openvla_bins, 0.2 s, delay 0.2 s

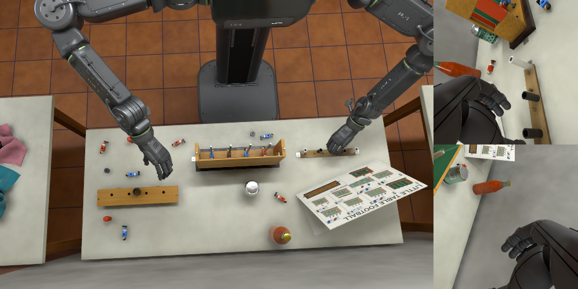R -182 69 967, -25 67 70, 89 45 -11, 51, tips 12 8 104, 18 71 105, 3 71 105, -10 71 103, -23 73 92. L 465 1 1248, 18 48 86, 84 -53 12, 42, tips 13 -12 105, 18 -67 105, 3 -67 105, -10 -67 102, -24 -69 92. Base. Camera 1946, 0 -21 -98

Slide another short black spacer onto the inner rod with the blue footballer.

128 128 128 128 128 128 161 128 128 128 128 128 128 128 128 128 128 128 128 128 128 128 132 136 142 128 128 128 101 128 126 128 128 130 128 128 130 128 128 130 128 128 130 128 128 128 128
